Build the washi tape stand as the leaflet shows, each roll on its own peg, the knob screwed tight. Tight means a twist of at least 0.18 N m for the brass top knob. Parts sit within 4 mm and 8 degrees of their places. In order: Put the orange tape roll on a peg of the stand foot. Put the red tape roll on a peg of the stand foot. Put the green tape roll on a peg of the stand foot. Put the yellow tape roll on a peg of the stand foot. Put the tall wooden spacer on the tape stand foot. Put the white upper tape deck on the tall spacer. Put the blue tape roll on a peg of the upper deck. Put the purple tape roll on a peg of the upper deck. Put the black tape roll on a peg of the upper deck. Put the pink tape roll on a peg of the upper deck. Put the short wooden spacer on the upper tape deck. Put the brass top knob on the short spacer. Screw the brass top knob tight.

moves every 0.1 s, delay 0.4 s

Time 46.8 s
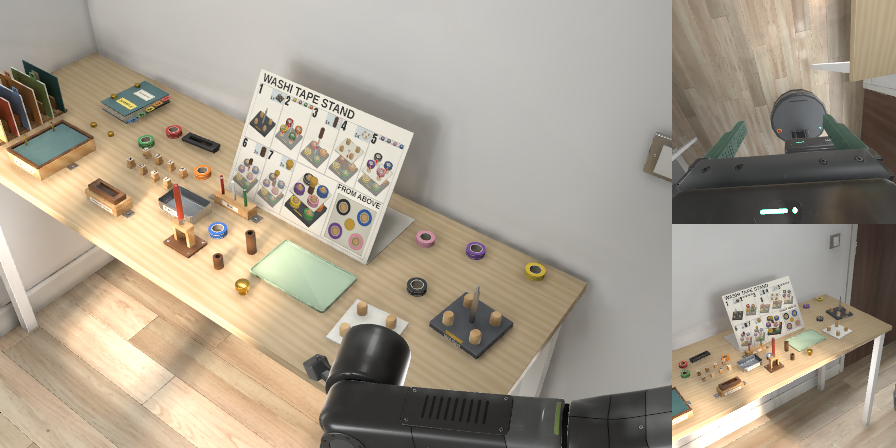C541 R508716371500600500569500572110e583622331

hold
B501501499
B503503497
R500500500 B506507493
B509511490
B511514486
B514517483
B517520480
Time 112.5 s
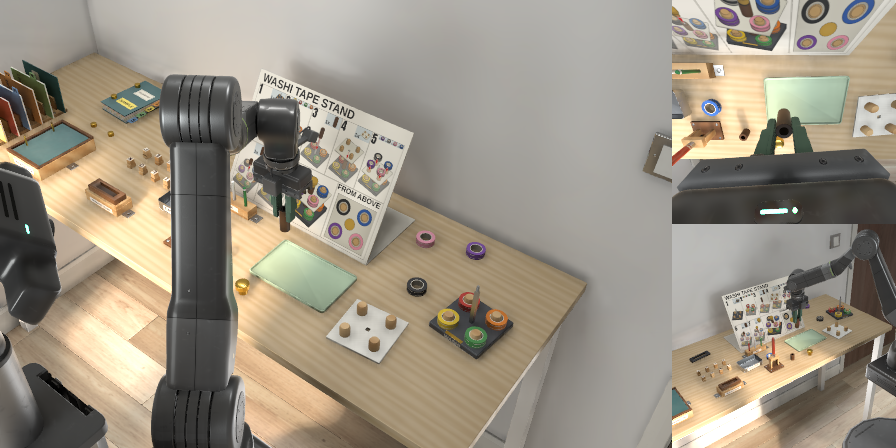C541 R477747537500600500584500445021e454638464

R557489473
R556489472
R556489472
R556489472
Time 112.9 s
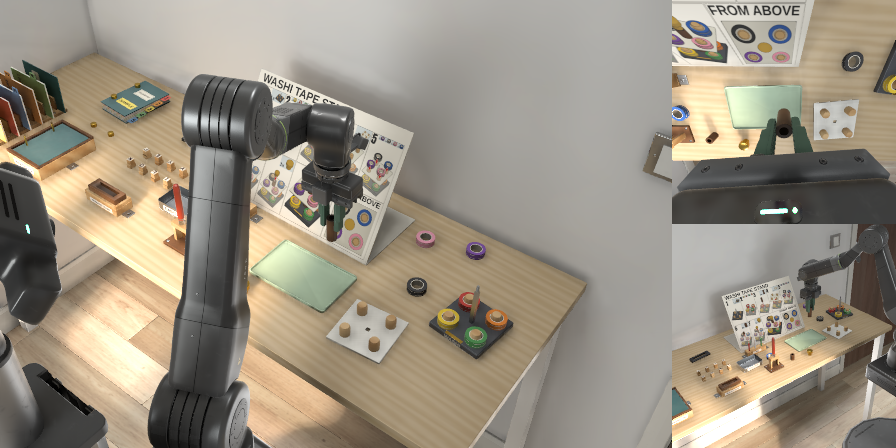C541 R502743526500600500584500445021e464635457

R556490473
R556490473
R556489473
R555490473
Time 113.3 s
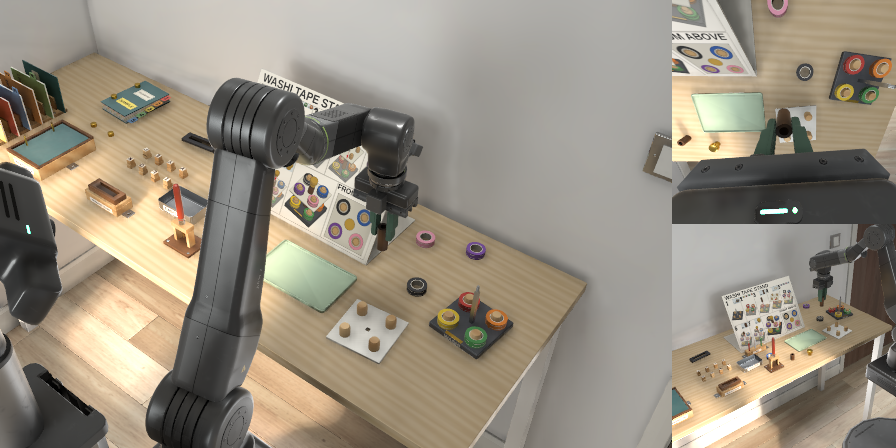C541 R526739514500600500584500445021e474634452

R553493473
R549499476
R531512484
R512522494
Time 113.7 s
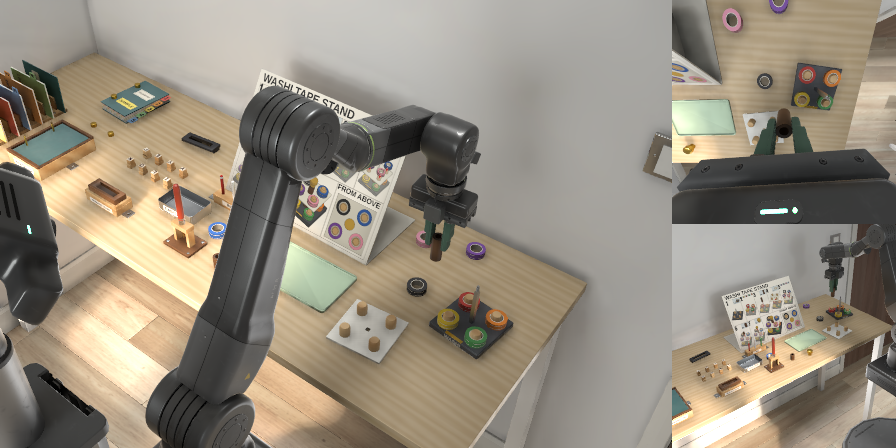C541 R551734502500600500584500445021e484636449

R501517499
hold
hold
hold
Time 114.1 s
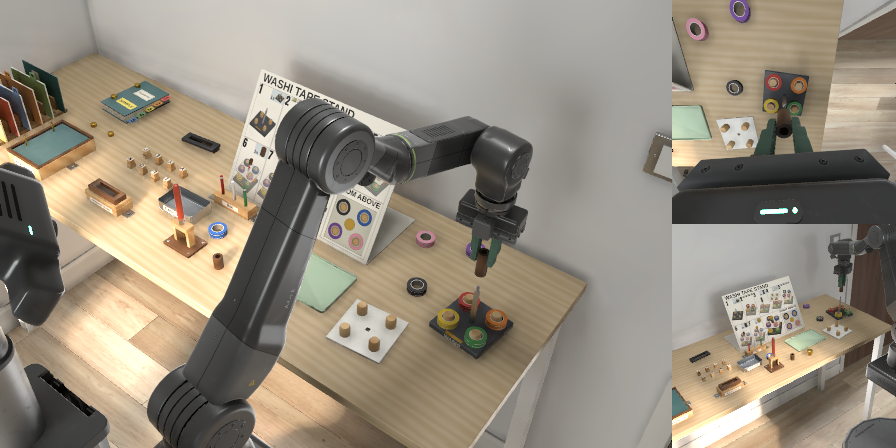C541 R568737494500600500584500445021e495640449

hold
hold
R498500500
R497500500
hold
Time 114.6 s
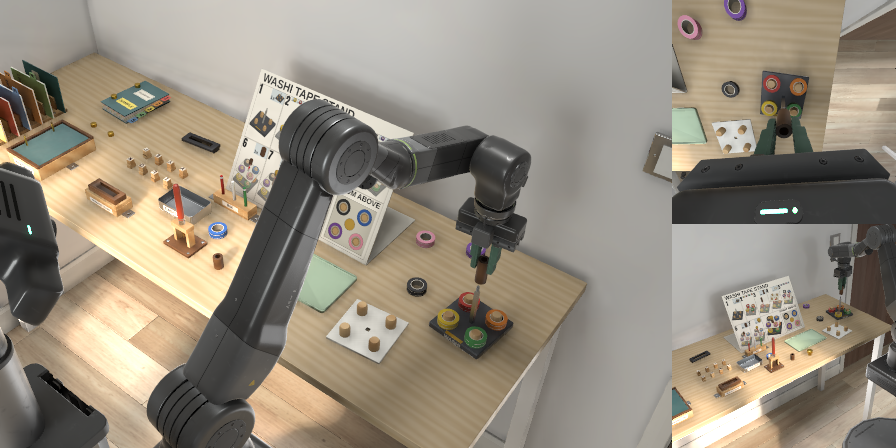C541 R568740494500600500584500445021e497641450

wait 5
R500505500
R500511500
R500515500
R499516499
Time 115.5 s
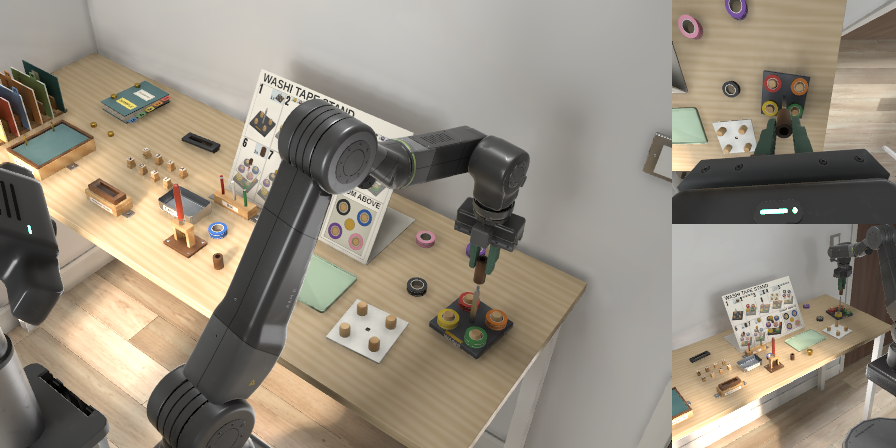C541 R567740494500600500584500445021e496641450

R499517499
R499518500
R499525500
R499531499
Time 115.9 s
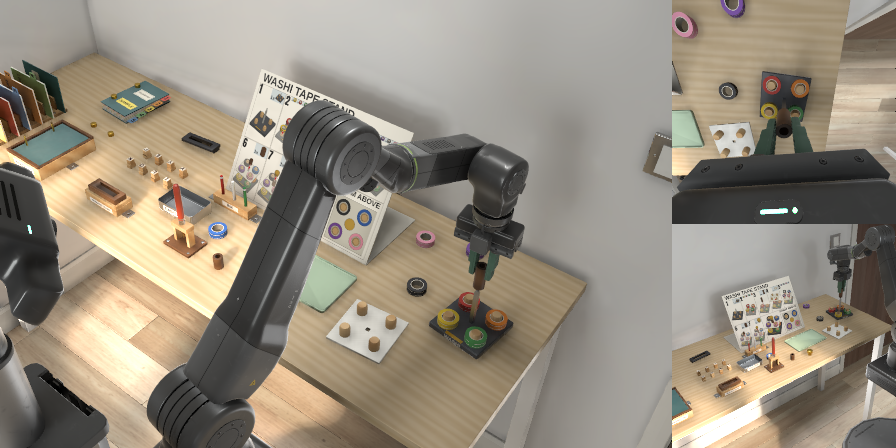C541 R568745494500600500584500445021e498643451

R499533499
R499532500
R499526500
R499518500
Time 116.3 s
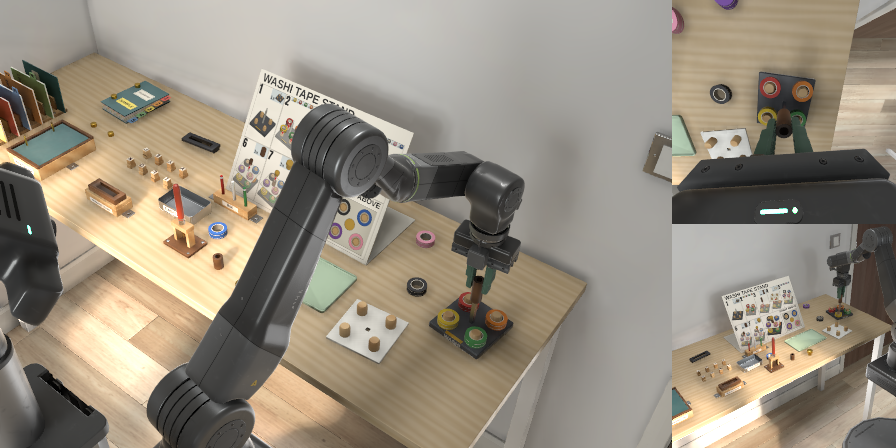C541 R568755494500600500584500445021e500645453

R499508499
hold
hold
R499500499500500500511
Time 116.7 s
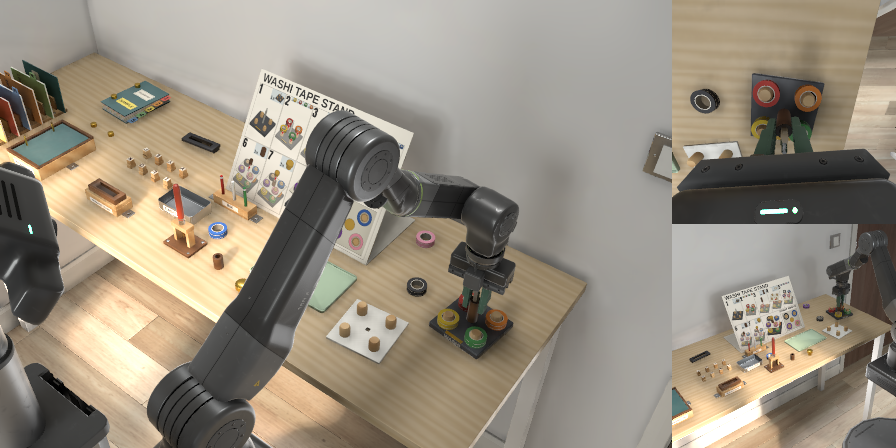C541 R568768494500600500584500445021e505651457

hold
hold
R500499500
R500491500
R499479500
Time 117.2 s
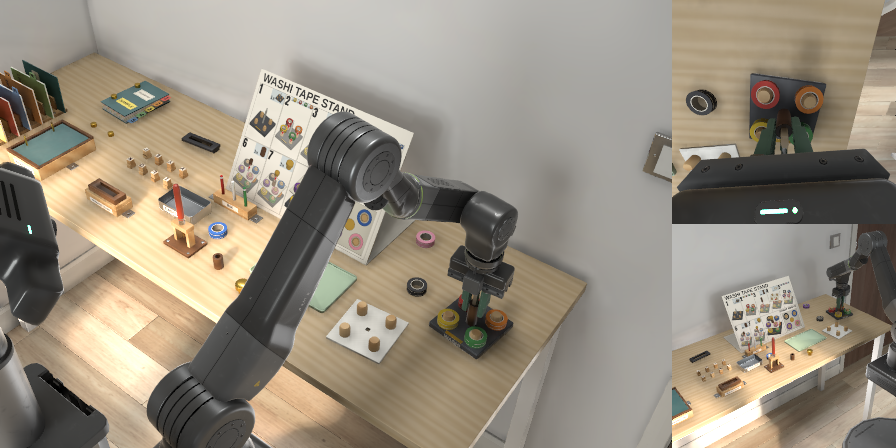C541 R568769494500600500584500445021e505652458

R490472494500500500511
R475474483
R462482474500500500515
R453492470
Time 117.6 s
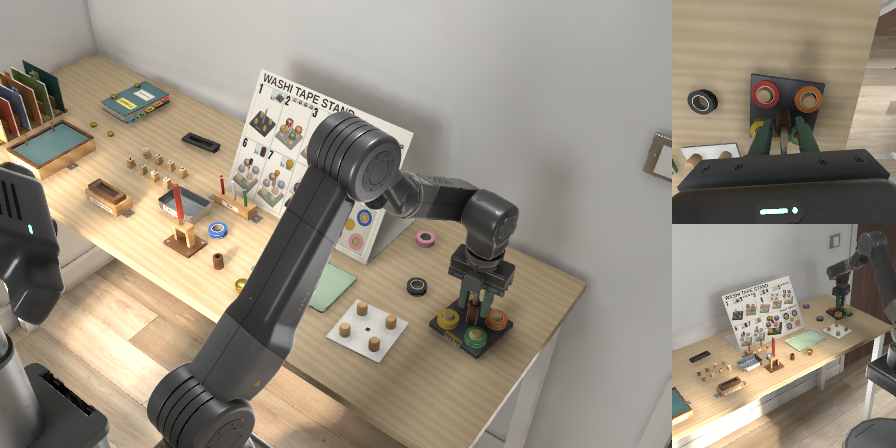C541 R568767494500600500584500445032e505651458

R448500473500500500516
R444502480
R441501490500500501515
R440501501
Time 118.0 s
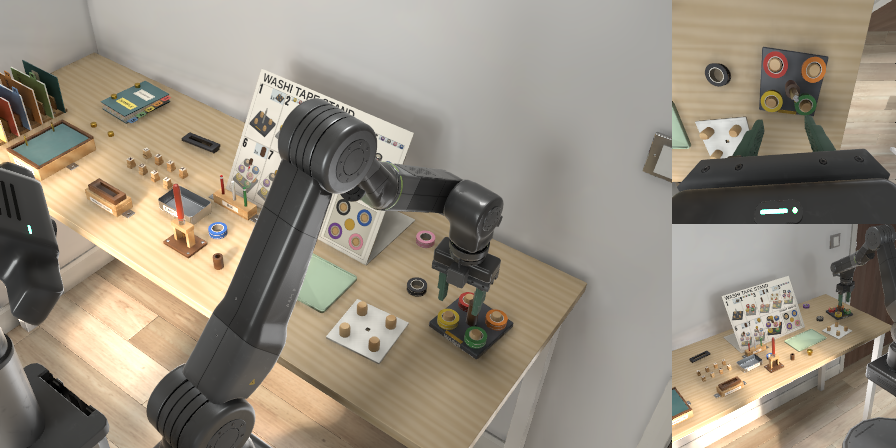C541 R556758486500600500584500445058e496642451

R442504507499499500512
R446509510
R460516508
R481522504501500501500
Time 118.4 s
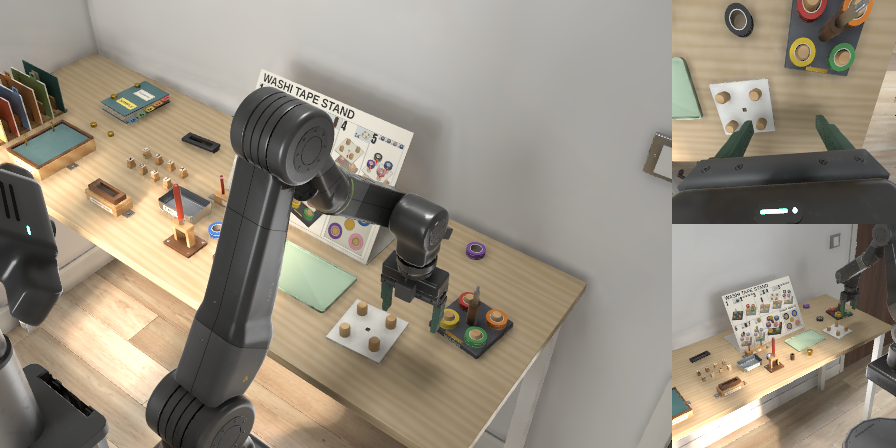C541 R532759480500600500584500445089e482633443

R495520501
R500511500
hold
hold
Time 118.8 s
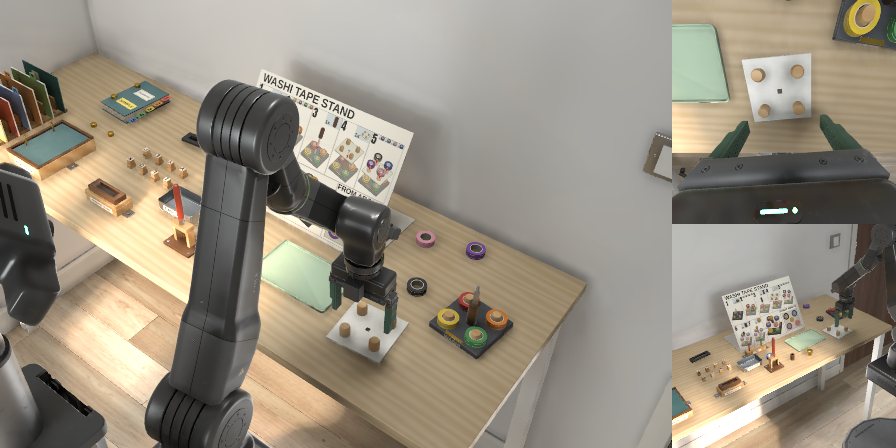C541 R512764483501600499584499446102e472631445

hold
hold
hold
hold
hold
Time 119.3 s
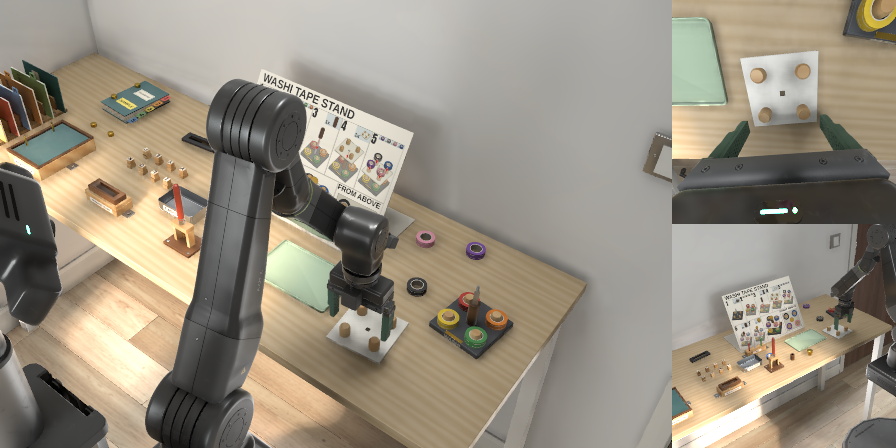C541 R512768484500600500584500446102e474633449

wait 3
R501510500
R501520500
R500524500
R499522500
R500513500
R500504499
hold
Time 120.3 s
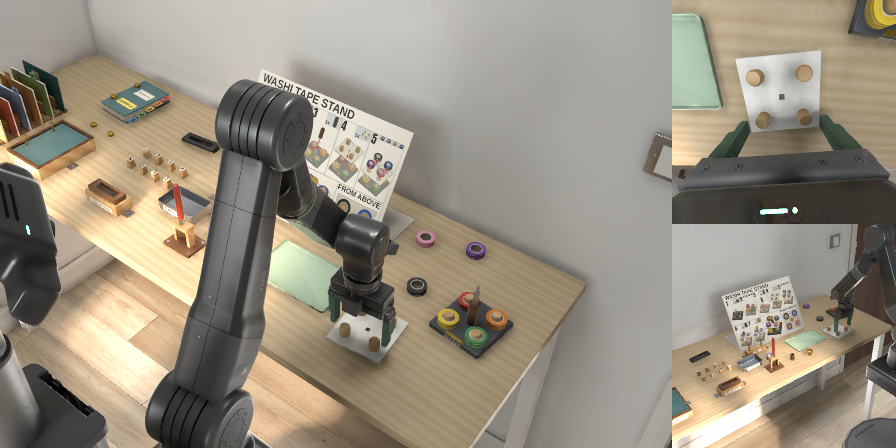C541 R512774484500600500584500446102e476635452

R499499499500500500476
hold
hold
hold
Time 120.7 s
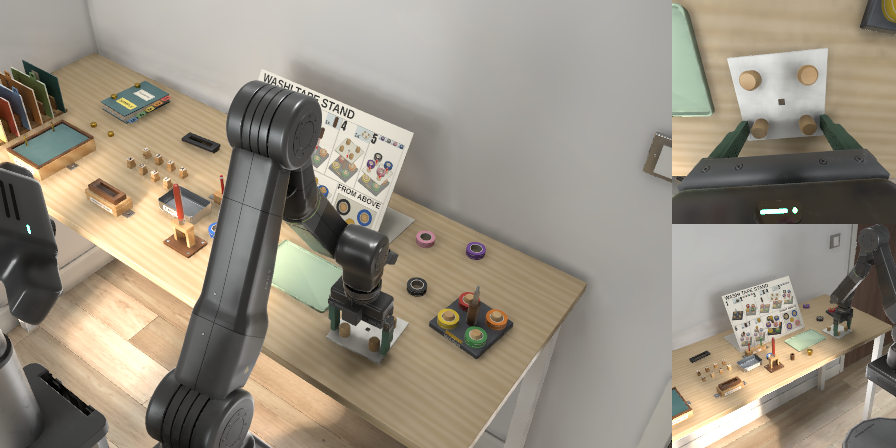C541 R512779484500600500584500446102e479638457

hold
hold
hold
hold
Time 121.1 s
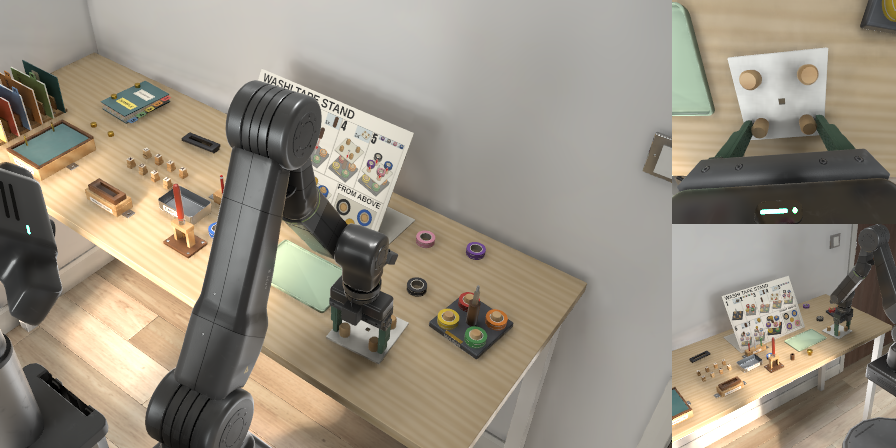C541 R512779484500600500584500446087e479638457

R500485499
R501469500
R505455500
R512450500500501500500
R523450501500503500500
R534455503500505500500
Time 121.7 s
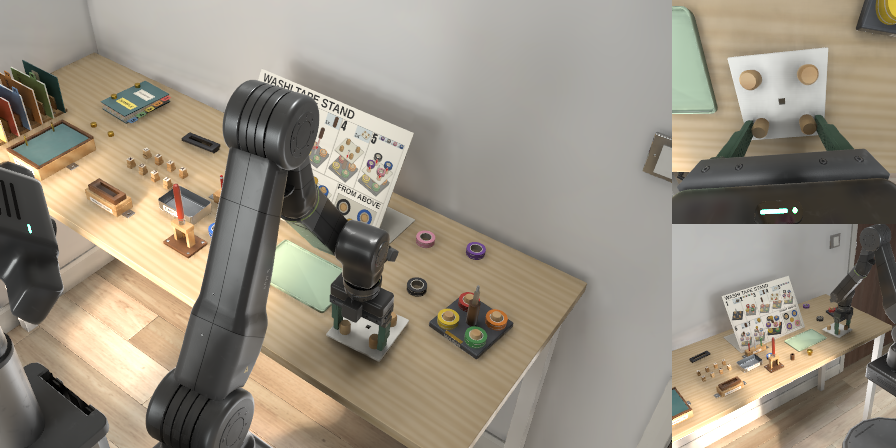C541 R512775484500600500584500446087e478637456

R546464504500506500500
R554472505500508499500
R559478505500508499500
R560481505500508499500
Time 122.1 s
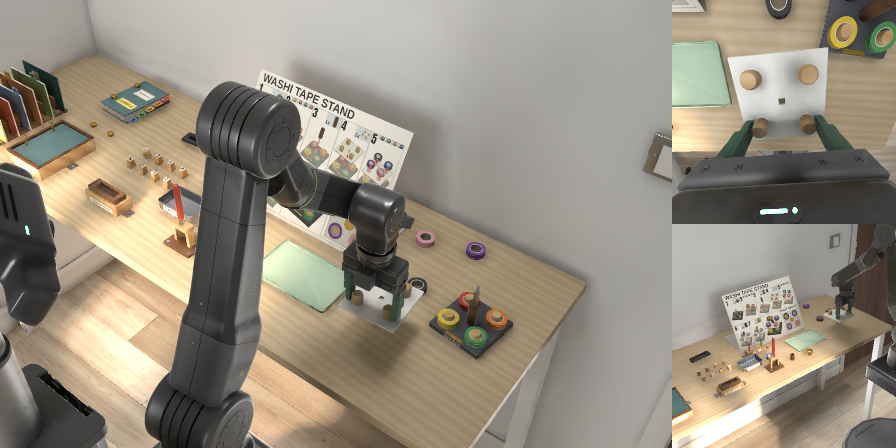C541 R519754485500600500583501444087e472629442

R559486505500508500500
R553493505500507500500
R534508503500504499500
R513520500
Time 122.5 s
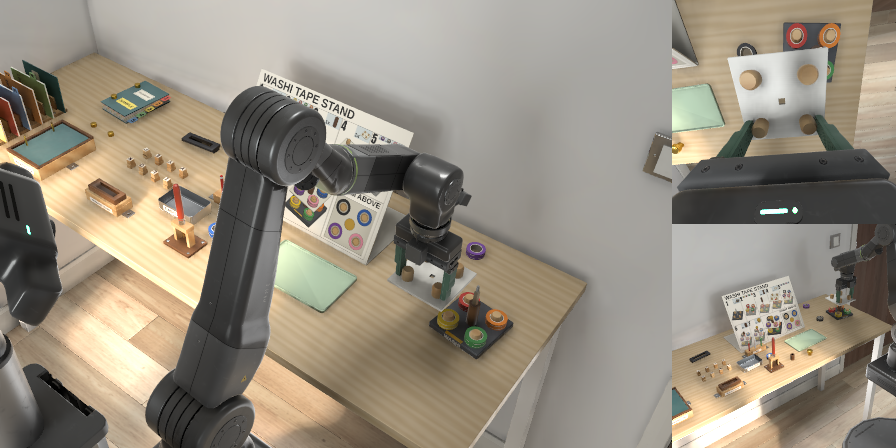C541 R543743487500600500576500435087e480631441

R501516499
hold
hold
hold
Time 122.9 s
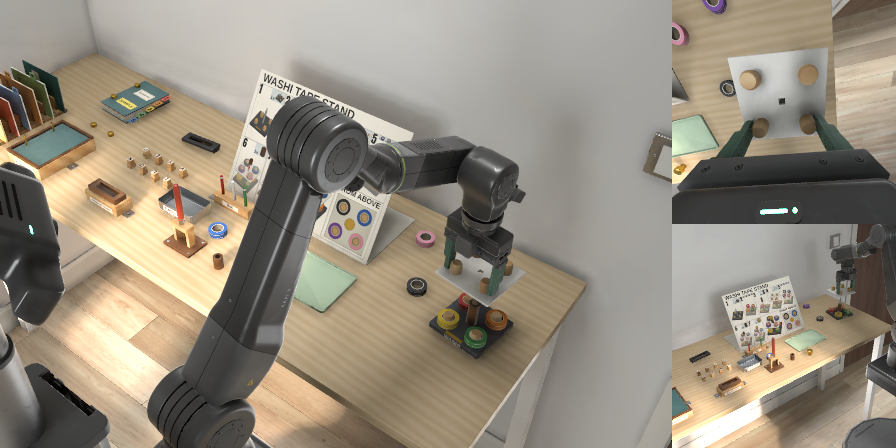C541 R562743488499600500570500429087e493638446

hold
R499499500
hold
R498499500
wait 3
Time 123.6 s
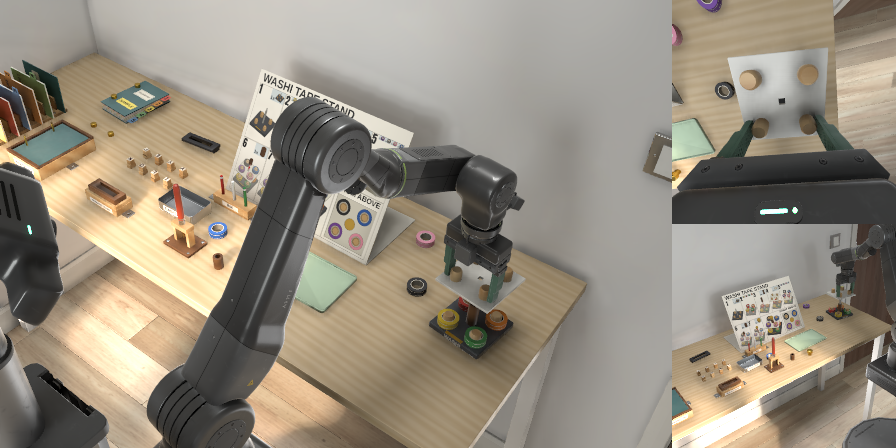C541 R562746488500600500570500429087e494639447

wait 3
R499504500
R499510500
R499514500
R500514500
R500514500
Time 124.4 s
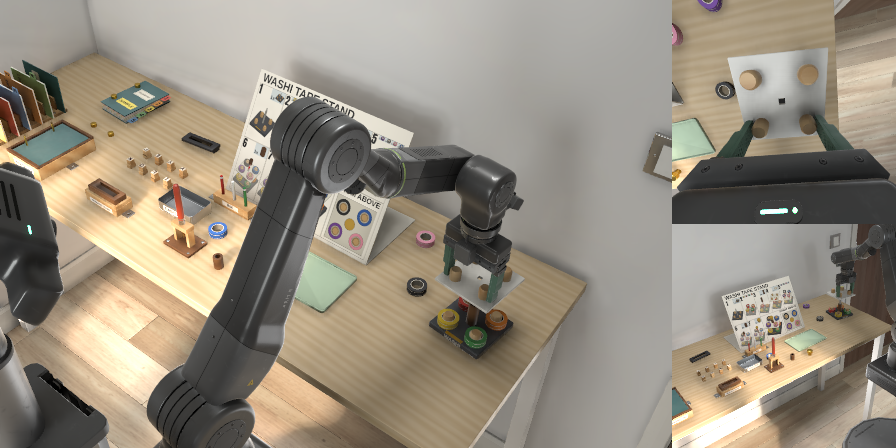C541 R562746488500600500570500429087e494639447

R499513500
R499513499
R499515500
R499514500
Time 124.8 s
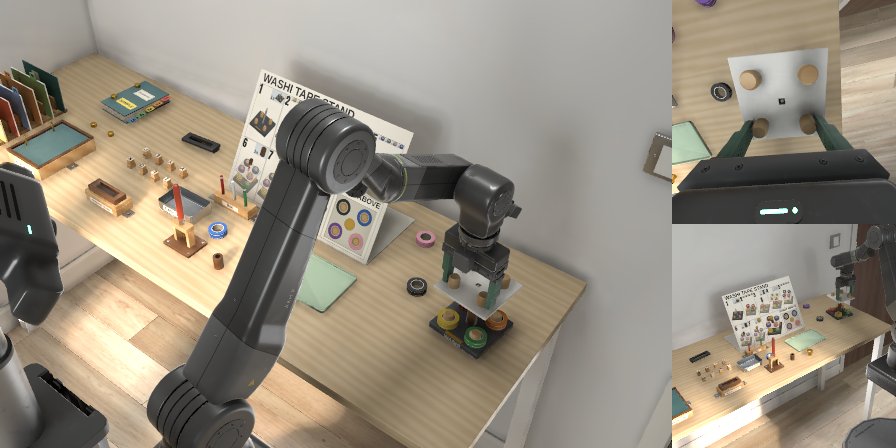C541 R562752488500600500570500429087e496641449

R499512500
R499507499
hold
hold
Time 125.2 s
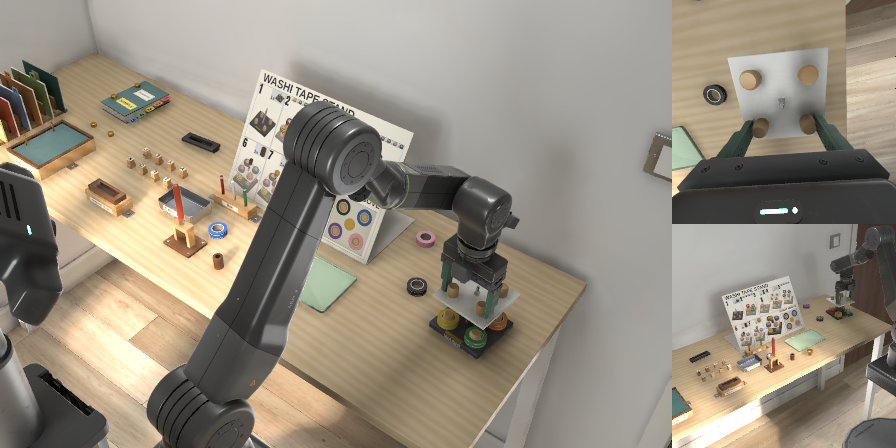C541 R562758488500600500570500429087e498643451

hold
R499499500500500500511
hold
hold
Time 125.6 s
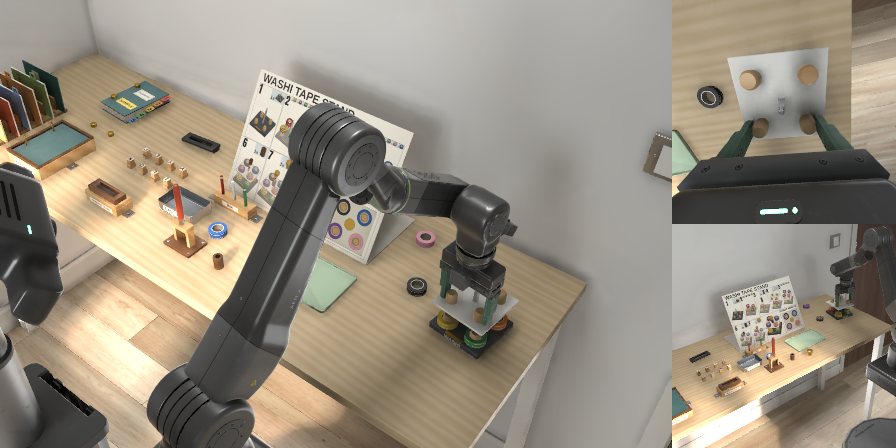C541 R562762488500600500570500429087e499644452

hold
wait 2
R500497499
R499484499
R495471502500499500497
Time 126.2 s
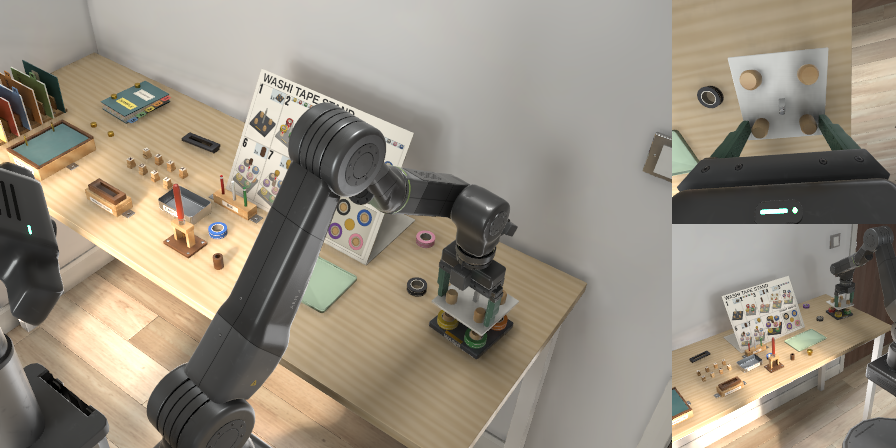C541 R562762489500600500570500429098e499644453

R478472512500498500500
R461482522500497500500
R449493529500496500496
R445501531500495500492
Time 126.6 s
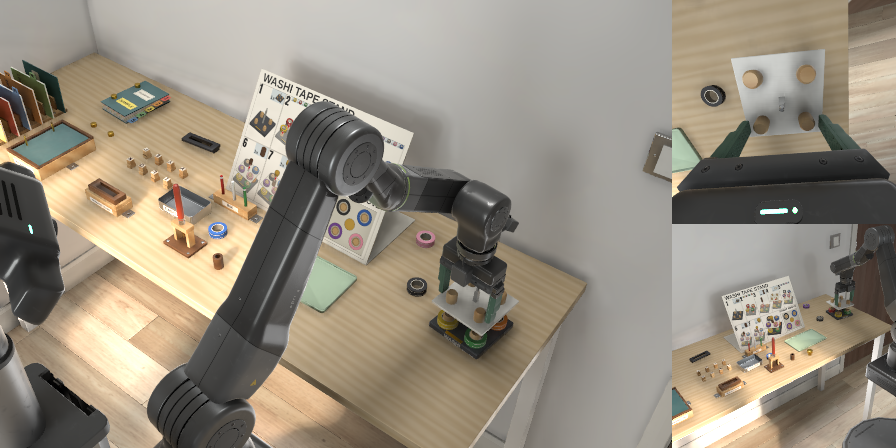C541 R562757489500600500570500429098e498643452

R444504532500495500500
R444504531500495501496
R444503531500495501500
R444503531500495500496
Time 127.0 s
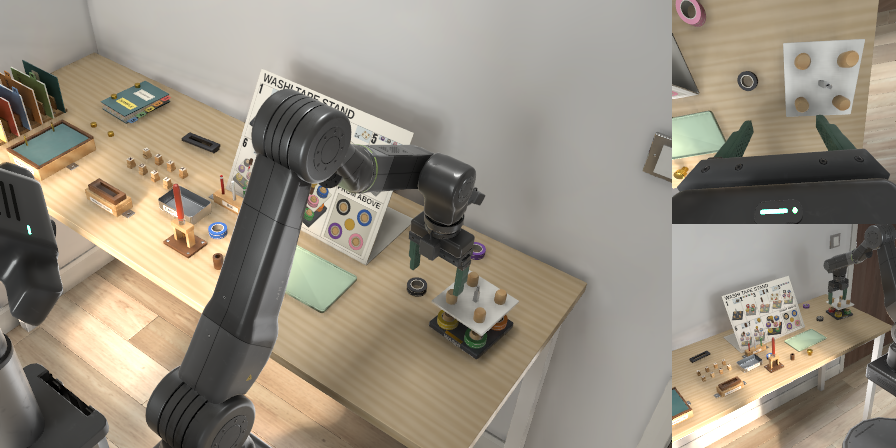C541 R545751499500600500574500433087e488638451

R444504532501495500500
R444504532501495501496
R444504531500496501500
R445503531500496500496
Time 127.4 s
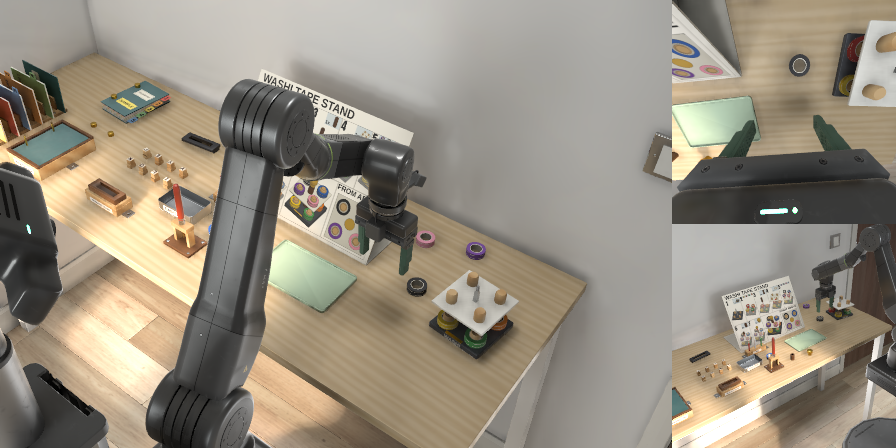C541 R521753513500600499579499438079e477637456

R445503531501495500500
R444504531501495501496
R444504531500495501500
R445504531500495501496
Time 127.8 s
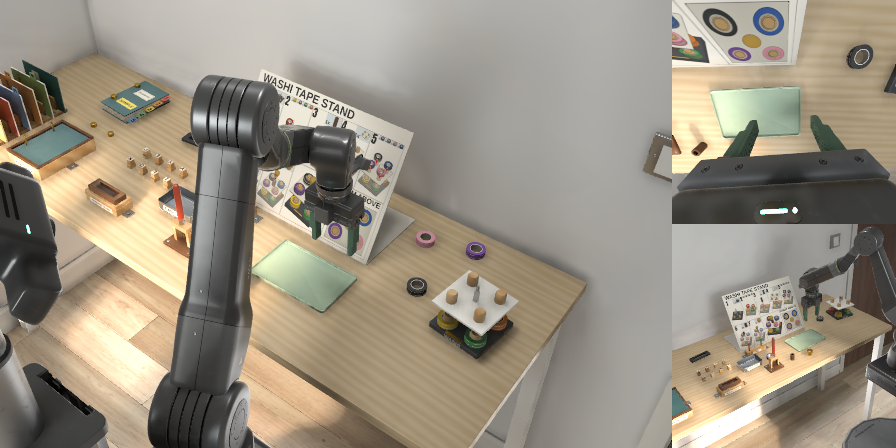C541 R497755527500600499583499444071e466638462

R445503531501495500500
R445503531501495500496
R445503531500495501500
R446505530500496501497
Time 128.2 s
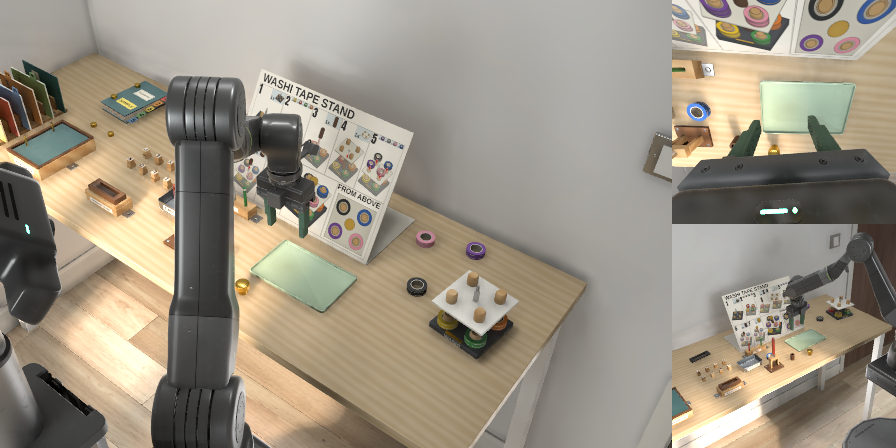C541 R473757541500600499587499450063e455641469

R451512527501496501500
R459521522501496500500
R476528513
R492529504
